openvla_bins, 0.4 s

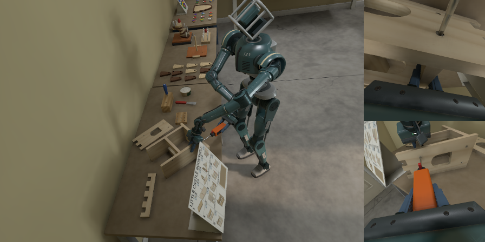R 265 56 1754, -64 77 1, -58 -49 64, 42. L 58 188 1669, -26 87 41, 58 48 -66, 18. Base. Camera 1386, -17 -71 -68

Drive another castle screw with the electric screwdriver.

136 123 132 128 128 128 75 126 129 126 128 128 128 0 128 128 128
